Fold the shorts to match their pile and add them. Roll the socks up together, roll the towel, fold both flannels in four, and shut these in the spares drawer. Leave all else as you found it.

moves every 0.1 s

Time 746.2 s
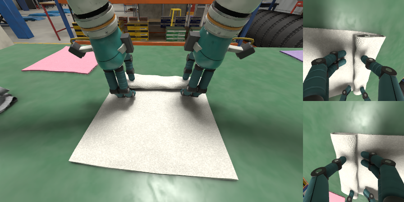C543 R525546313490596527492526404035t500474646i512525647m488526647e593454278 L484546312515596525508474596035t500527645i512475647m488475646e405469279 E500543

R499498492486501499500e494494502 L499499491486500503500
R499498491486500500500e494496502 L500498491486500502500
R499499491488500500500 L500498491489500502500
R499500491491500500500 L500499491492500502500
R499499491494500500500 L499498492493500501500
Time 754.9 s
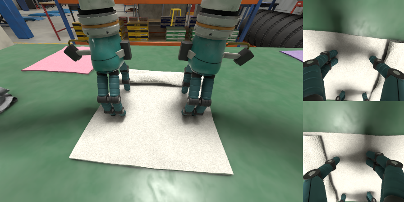C543 R523549300494600501492501400064t500457645i512538646m488538647e587454280 L480549302506600500509500600077t500548645i512454646m488454647e409469281 E500543

R499501488t500501500 L499501483i500498500m500499500
R499501488m500499500 L499501483
R500501488i500501500 L498501484
R500501489t500501500i500501500 L498501484
R499501490 L498501485m500498499
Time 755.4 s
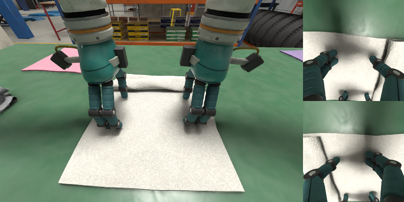C543 R522549294494600501492501400062t500458645i512536646m488537647e588453280 L480549293506600500509499600078t500548645i512453646m488454647e406468280 E500543

R499501491 L499501487i500499501
R500500492t500501500 L499501490
L499501495
L499501498
R500501500i500501500m500499500 Li500498500m500501500
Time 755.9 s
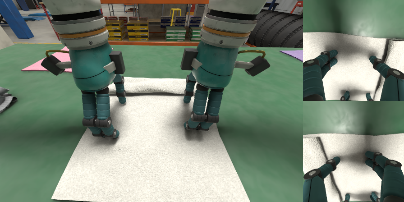C543 R522549291494600501492501400061t500459645i512536646m488537647e588452280 L479549289506600500509500600078t500548645i512454647m488452646e405469279 E500543

hold
R500498500501500500500 L500499500501499499500
R500492499504499500500 L500493499505498499500e497492499
R500487498508497500500t500501500 L500487498508497499500
R500487498509497500500t500496500i500508500m500508500 L501486498509497500500
R500490499508497499500t500493500i500510500m500510500 L501490499508497500500i500501499
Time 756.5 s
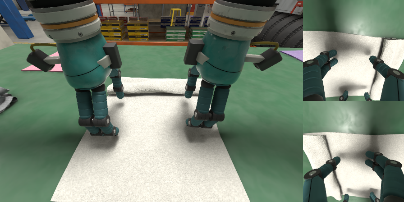C543 R522545290494599511495510401062t500459645i512538646m488537647e589449279 L479545288506599510505490599078t500548645i512452647m488453646e404465279 E500543

R500495500 L500495500
R500499500501500500500i500505500 Li500501500
L500500501500500500500
hold
R500499502502500500500t500506500i500495500m500495500 L501499502502500500500t500495500i500505500m500506500
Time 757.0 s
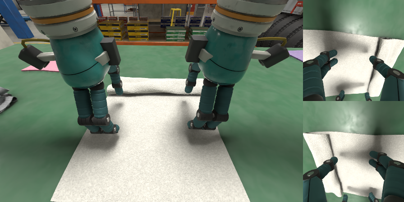C543 R522543290495599514496514401077t500452645i512546646m488546647e589448279 L479544288506599514503486599078t500548645i512453647m488453646e404465279 E500543

R499496506507500500500 L504496507507500500500
R499494511511500499500i500495500m500495500e495494501 L507494513511500500500i500505500
R500495515512500499500t500505500i500495500m500495500 L508495517512500500500t500496500i500505500m500505500
R500498517511500499500t500504500 L507497520511500500500t500496500i500505500
R500501518508500499500t500501500i500498500m500498500 L504500521509500500500t500496500i500503500m500504500
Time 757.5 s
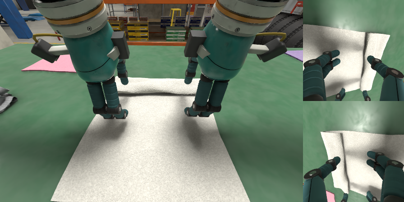C543 R522541297496595532497532405063t500460645i512540646m488540647e587447279 L483541296506595531503468595065t500542645i512460647m488460646e407465280 E500543

R500502519506500500500t500505500i500496500m500496500 L502502519506500500500t500499500m500502500
R500504519504500500500t500501500i500499500m500499500 L501504518504500500500t500495500i500504500m500504500e503500501
R500505518503500500500 L500505518503500500500t500499500i500501500m500500501
R500505518503500500500e497502502 L500505518503500500500
R501505516503500500500t500499500 L500505516503500500500m500499500
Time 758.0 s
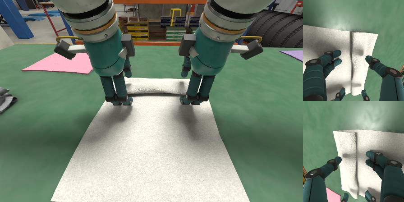C543 R522543308497592539497539408059t500462645i512538646m488538647e586449280 L483543307506592539503461592059t500538645i512462647m488462647e409466281 E500543

R501504515 L500504514
R500503511 L500503511
L500501506
R500500501
hold
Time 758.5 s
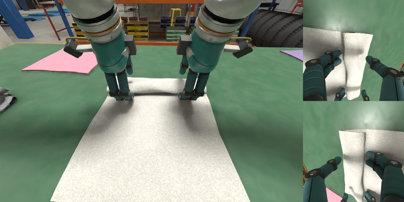C543 R523544313497591541497541409060t500461645i512538646m488538647e586450280 L483544312506591541503459591059t500539645i512462647m488462646e409466281 E500543

hold
R500500502 L501501502
R500501503 L501501504
R500501504 L500500506
R500500505 L500500506
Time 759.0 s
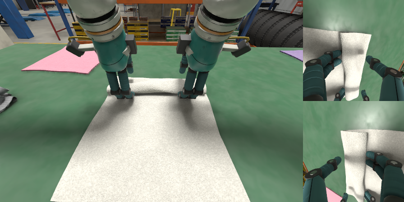C543 R523544314497591541497541409060t500461645i512538646m488538647e586450280 L483544314506591541503459591059t500539645i512462647m488462646e410467281 E500543

R500500505 L500500507
R500500505 L501500507
R500500506 L500500508
R500500506 L500500508
R500500506 L500500508
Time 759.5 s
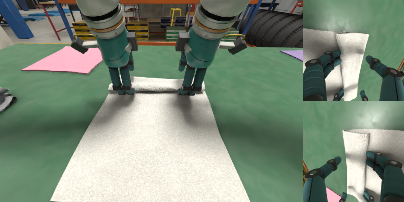C543 R523544317497591541497541409060t500461645i512538646m488538647e585450281 L484544318506591541503459591059t500539645i512462647m488462646e410467281 E500543

R500500506 L500500508
R500500506 L500500508
R500500506 L500500507e503496501
R501500506 L500500507
R501500505 L500500507
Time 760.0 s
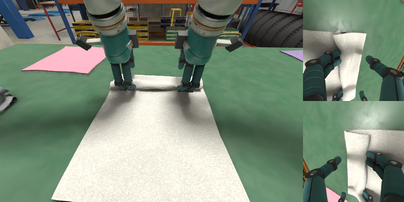C543 R523544320497591541497541409060t500461645i512538646m488538647e585451281 L484544322506591541503459591059t500539645i512462647m488462646e412466282 E500543

R500501504 L501501505
R499500504e497497501 L501500505
hold
R500500501
hold
hold
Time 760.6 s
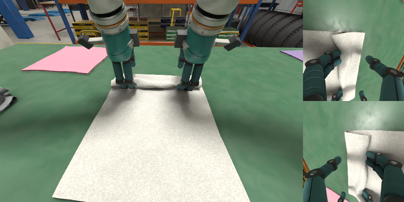C543 R523544322497591541497541409060t500461645i512538646m488538647e584450281 L484544324506591541503459591059t500539645i512462647m488462646e412466282 E500543

R500500502 L500500502
R500500504 L500500504
R500500505 L500501505
R500500505 L500501505
R500500506 L500500506
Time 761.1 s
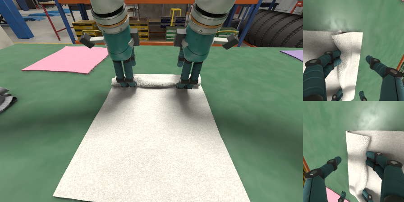C543 R523544324497591541497541409060t500461645i512538646m488538647e584450281 L484544326506591541503459591059t500539645i512462647m488462646e413466282 E500543

R500501506 L500500506
R500501506 L500500506
R500500506 L500500505
R499500505 L501500505
R500500504 L501500504
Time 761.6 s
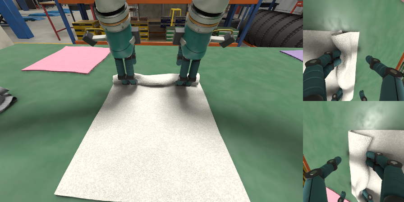C543 R523544327497591541497541409060t500461645i512538646m488538647e583451281 L484544329507591540503459591059t500539645i512462647m488462646e414466283 E500543

L500500503
R500500501
hold
hold
R501498499496500500500t500504500i500496500m500496500 L499498498496500500500t500496500i500504500m500504500
R501496498492500500500t500505500i500495500m500495500 L499496497492500501500t500495500i500505500m500505500
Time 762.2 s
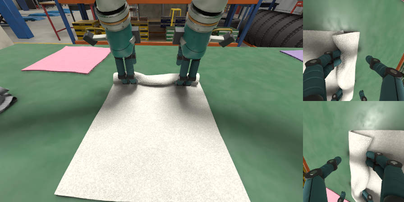C543 R523544327497592538497538408059t500462645i512538646m488538647e583451281 L484544329507592538503461592059t500538645i512462647m488463646e414466283 E500543

R500495499491500500500t500505500m500495500 L500495499491500501500i500505500
R500496501490500500500t500505500i500495500m500495500 L501497501489500500500t500495500i500505500m500505500
R500496503488500500500t500501500i500499500m500499500 L500497503488500500500t500497500i500502500m500502500
R500497504487500500500t500506499i500496500m500495499 L500497504488500500500t500490498i500507499m500507499
R500498505488500501500t500502500m500498500 L500498505488500501500t500497500i500502500m500502500
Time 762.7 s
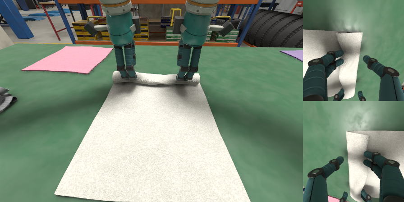C543 R523542327496598518497518402048t500468645i512532646m488532647e581451282 L484542329506598518503481598045t500531645i512469647m488469646e417465284 E500543

R500500505488500501500t500505499m500496499 L500499505488500501500t500492499i500507499m500507499
R500501505488500500500t500499500i500499500m500500501 L500501505488500500500t500503501i500499500m500499500
R499502506489500500500 L500503506488500500500
R499504506490500500500 L500504506490500501500m500497501
R500504505492500500500 L500504505492500501500
